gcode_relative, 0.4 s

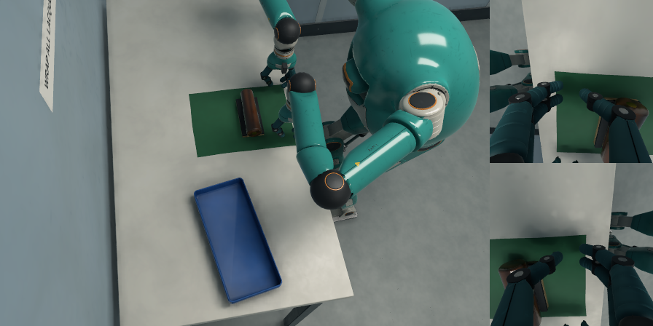R 359 -97 46, 0 -1 -100, -100 2 -1, 24, tips 0 -22 146, 12 20 147, -12 20 147. L 363 98 46, 0 0 -100, 100 -1 0, 24, tips 0 21 145, 12 -20 147, -12 -20 146. Base. Camera 677 755 1197, -12 -44 -89, -98 17 5

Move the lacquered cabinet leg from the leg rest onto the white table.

T1 G91 G1 X0.0 Y0.0 Z0.0 A0.0 B0.0 C0.0 S24.6
T2 G91 G1 X11.0 Y-6.8 Z26.3 A0.0 B0.0 C0.0 S63.1
T2 M100 (thumb) 0.0 22.4 -0.1
T2 M100 (index) 0.0 -22.8 0.5
T2 M100 (middle) 0.0 -22.4 0.3
